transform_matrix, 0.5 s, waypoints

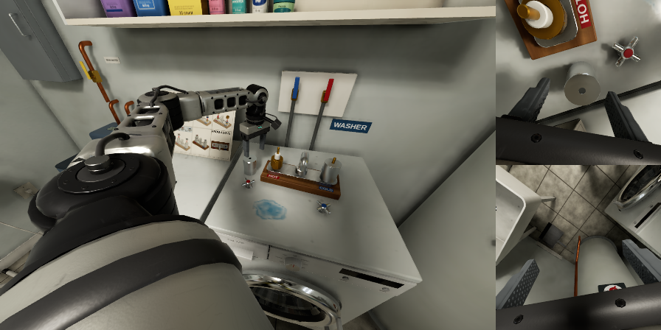R 358 -310 420, 0 0 -100, 0 100 0, 110. L 437 513 117, 0 0 -100, -100 -9 0, 72. Base. Head 55 38. Camera 90 71 475, 46 64 -61, 82 -58 0
right matrix: -1.000 0.000 0.000 0.358 0.000 1.000 0.000 -0.310 0.000 0.000 -1.000 0.420; gripper: 0.110
left matrix: 0.088 -0.996 -0.003 0.437 -0.996 -0.088 0.001 0.513 -0.001 0.003 -1.000 0.117; gripper: 0.072
base: 0.000 0.000 0.000
head: 0.953 0.659

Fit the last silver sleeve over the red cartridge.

left matrix: 0.062 -0.998 -0.003 0.425 -0.998 -0.062 0.001 0.528 -0.001 0.003 -1.000 0.100
